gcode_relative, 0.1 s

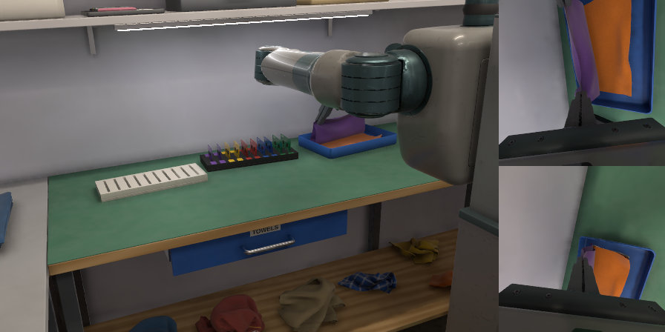R 781 -264 111, 57 5 -82, -82 -8 -57, 2. L 762 -67 105, 57 6 -82, -82 -8 -57, 2. Base. Camera -659 789 534, 87 -35 -34, -39 -92 -4

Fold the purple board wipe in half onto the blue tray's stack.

T1 G91 G1 X-4.5 Y-0.4 Z-3.6 A0.0 B0.0 C0.0 S3.5
T2 G91 G1 X-4.3 Y-0.5 Z-3.2 A0.0 B0.0 C0.0 S4.6
